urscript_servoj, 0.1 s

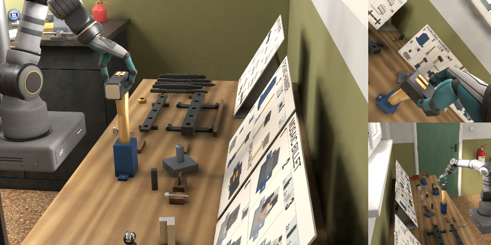R joints -69 25 -124 111 55 67 -69, 394 -176 1033, 0 0 -100, 100 0 0, 34, tips 14 16 105, 17 62 105, 4 63 105. Torso joints 456. Camera 727 -1342 1396, -14 92 -36, 99 14 -2
servoj([-1.1976, 0.4337, -2.1559, 1.9356, 0.9621, 1.1719, -1.1970])
rq_move(147)
set_thumb([0.014, 0.016, 0.105])
set_index([0.017, 0.062, 0.105])
set_middle([0.004, 0.063, 0.105])
set_torso([0.456])

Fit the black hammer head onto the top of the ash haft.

servoj([-1.1998, 0.4351, -2.1561, 1.9436, 0.9661, 1.1666, -1.2021])
rq_move(192)
set_thumb([0.014, 0.023, 0.103])
set_index([0.017, 0.057, 0.104])
set_middle([0.004, 0.060, 0.105])
